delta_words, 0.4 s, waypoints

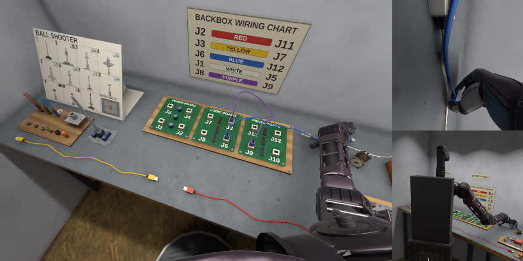R 594 591 387, 76 62 -21, 28 -2 96, 11, tips 12 23 105, 13 56 105, 5 36 62, -8 33 56, -18 33 50. Base. Camera 1421, 0 81 59, 100 0 0

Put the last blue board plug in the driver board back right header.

R close 11t500507500i500494500m500500500r500500500l500500500 B500500500
